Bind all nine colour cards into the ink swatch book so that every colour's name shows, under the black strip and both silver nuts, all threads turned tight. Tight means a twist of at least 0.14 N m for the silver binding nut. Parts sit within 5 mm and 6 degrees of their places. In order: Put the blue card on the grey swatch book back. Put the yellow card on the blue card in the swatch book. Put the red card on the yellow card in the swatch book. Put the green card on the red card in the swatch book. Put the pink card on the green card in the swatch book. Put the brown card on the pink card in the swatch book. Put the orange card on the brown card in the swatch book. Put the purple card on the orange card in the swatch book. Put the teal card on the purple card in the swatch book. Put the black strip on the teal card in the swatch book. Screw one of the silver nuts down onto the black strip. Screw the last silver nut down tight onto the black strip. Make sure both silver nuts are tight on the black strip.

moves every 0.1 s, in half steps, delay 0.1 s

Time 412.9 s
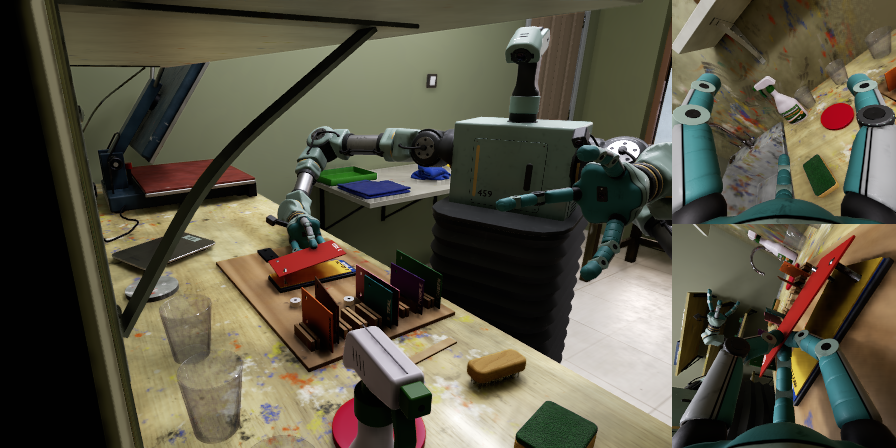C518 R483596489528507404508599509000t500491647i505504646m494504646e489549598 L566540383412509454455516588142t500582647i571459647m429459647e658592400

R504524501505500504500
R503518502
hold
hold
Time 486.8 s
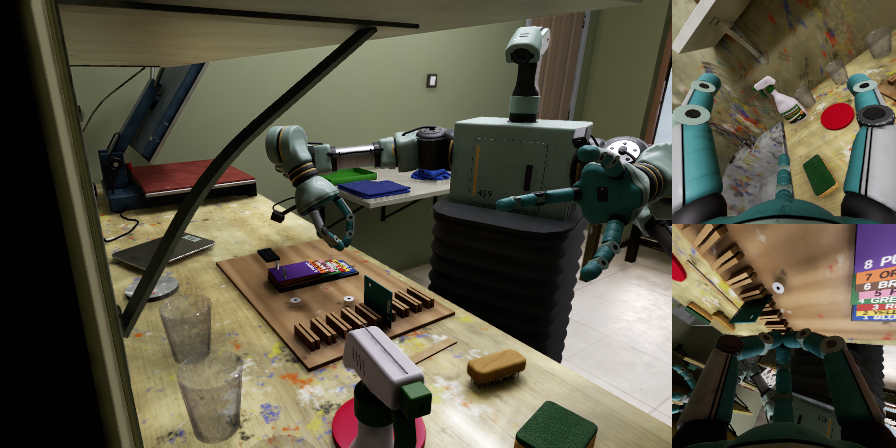C518 R502581459547583469545507589004t500488644i508505644m492504644e473553547 L566540383412509454455516588142t500582647i571459647m429459647e658592400

R601494366550572520500t500498501
R586500380545566530500
R569506399537558537500i501500500
R548512428526544536500
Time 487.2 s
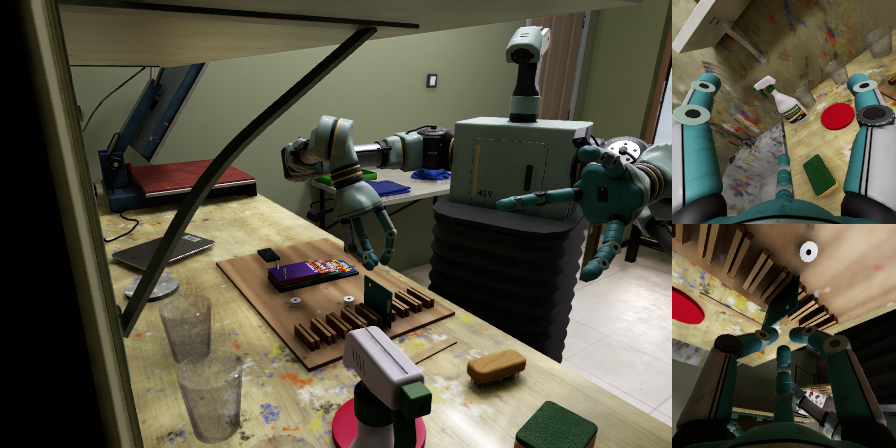C518 R516581438528593479575492566016t500484647i513508647m486508647e477548518 L567540383412509454455516588142t500582647i571459647m429459647e658592400

R530516453516530529500
R516512475509518519500
R505508489
hold
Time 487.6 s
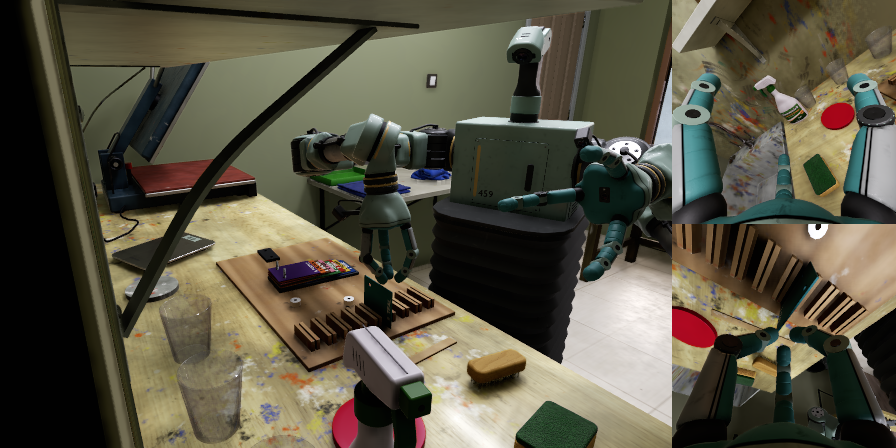C518 R521584430510598485585499552016t500484647i514508647m486508647e484541501 L567540383412508454455516588142t500582647i571459647m429459647e658591400

hold
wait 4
R498498506
hold
hold
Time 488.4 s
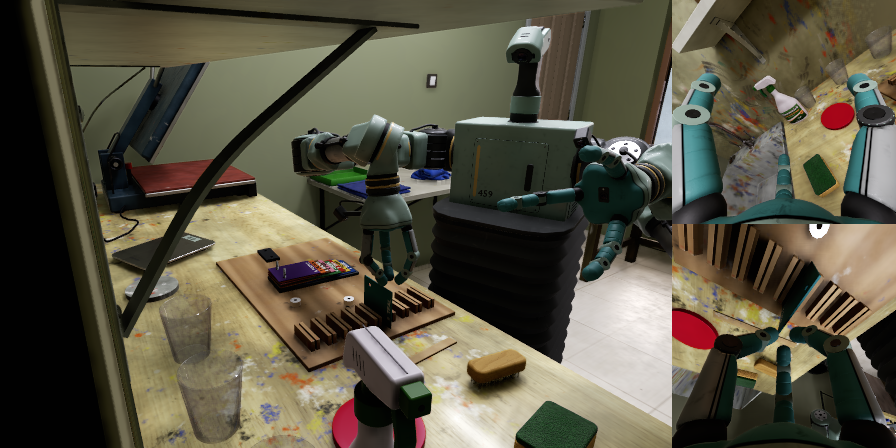C518 R521584429509598485586500551016t500484647i514508647m486508647e485541500 L567540383412508454455516588142t500582647i571459647m429459647e658591400

hold
hold
R500512503
R501528506
